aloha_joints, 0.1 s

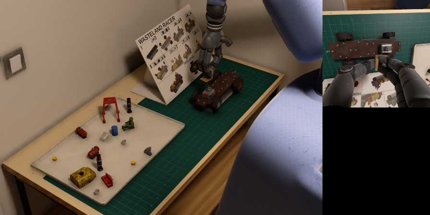R joints 108 49 -126 80 -68 20 22, 848 -504 151, -2 8 -100, -16 98 8, 3, tips 0 -13 176, 15 13 177, -15 13 178. Torso joints 789. Base. Camera -299 648 1151, 63 -50 -59, -62 -78 -1
[1.883, 0.848, -2.204, 1.397, -1.190, 0.342, 0.379, 0.02, 0.000, -0.013, 0.176, 0.015, 0.013, 0.177, -0.015, 0.013, 0.178, 0.789, 0.000, 0.000, 0.000]

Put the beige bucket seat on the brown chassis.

[1.883, 0.872, -2.242, 1.324, -1.185, 0.366, 0.206, 0.00, 0.000, 0.001, 0.170, 0.015, 0.002, 0.173, -0.015, 0.002, 0.173, 0.790, 0.000, 0.000, 0.000]
